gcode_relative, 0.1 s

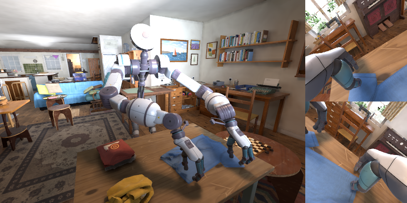R 933 -2 811, -1 0 -100, 96 28 -1, 41, tips 22 27 153, 30 87 155, 6 89 154. L 937 275 813, -1 0 -100, -99 -16 1, 35, tips 21 -30 153, 30 -86 154, 6 -86 154. Base. Camera 1388 -336 1308, -92 30 -27, 31 95 -2

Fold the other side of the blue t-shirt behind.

T1 G91 G1 X0.0 Y0.0 Z0.0 A0.0 B0.0 C0.0 S34.6
T1 M100 (thumb) 0.0 3.7 -0.5
T1 M100 (index) 0.2 -2.9 -0.5
